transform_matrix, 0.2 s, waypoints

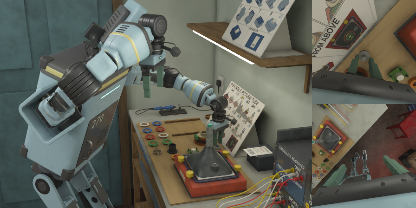R 403 -182 526, 0 0 -100, 0 -100 0, 110. L 498 471 45, 0 0 -100, -47 -88 0, 29. Base. Camera 845 -1352 926, -33 88 -34, 94 34 -2
right matrix: 1.000 0.000 0.001 0.403 0.000 -1.000 0.002 -0.182 0.001 -0.002 -1.000 0.526; gripper: 0.110
left matrix: 0.883 -0.470 0.000 0.498 -0.470 -0.883 -0.002 0.471 0.001 0.002 -1.000 0.045; gripper: 0.029
base: 0.000 0.000 0.000

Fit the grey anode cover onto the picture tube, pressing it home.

right matrix: 1.000 -0.001 0.000 0.403 -0.001 -1.000 0.001 -0.182 0.000 -0.001 -1.000 0.526
left matrix: 0.883 -0.470 0.003 0.497 -0.470 -0.883 -0.004 0.472 0.005 0.002 -1.000 0.029
